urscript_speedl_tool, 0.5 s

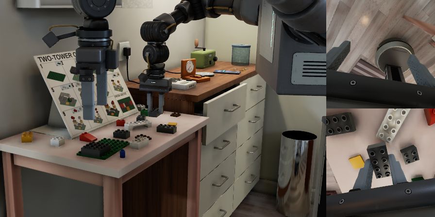R -23 384 1555, 0 100 0, -95 0 31, 30. L -132 203 845, 0 100 0, 7 0 100, 110. Base. Camera 441, 0 24 97, 100 -1 0

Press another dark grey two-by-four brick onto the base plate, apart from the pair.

speedl(in_tool([0.241, 0.042, -0.013, -0.01, -0.01, 0.07]), a=5) # right
rq_move(254) # right
speedl(in_tool([0.000, 0.000, 0.000, 0.00, 0.00, 0.00]), a=5) # left
rq_move(0) # left
set_base([0.000, 0.000, 0.000])
